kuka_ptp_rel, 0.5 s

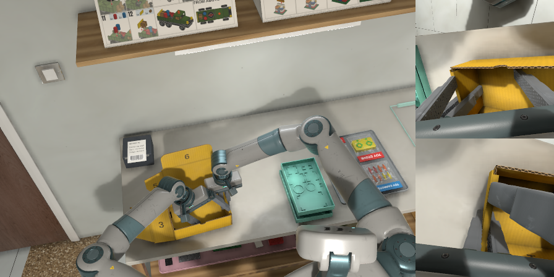R joints 94 9 -118 80 -80 64 -104, 641 -3 19, 0 0 -100, 14 99 0, 9. L joints 79 36 -91 98 98 -61 47, 593 66 61, -6 -47 -88, 15 87 -47, 116. Torso joints 669. Base. Camera -237 334 1473, 63 -21 -75, -40 -91 -7

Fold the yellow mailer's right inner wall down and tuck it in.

R: PTP_REL {A1 0.25, A2 0.11, A3 -0.17, A4 0.99, A5 -0.46, A6 -0.29, A7 0.95}
R: GRIP(0.0)
L: PTP_REL {A1 5.73, A2 2.41, A3 2.78, A4 3.63, A5 4.70, A6 -4.66, A7 2.11}
L: GRIP(112.4)
SET_torso({t1 2.4})
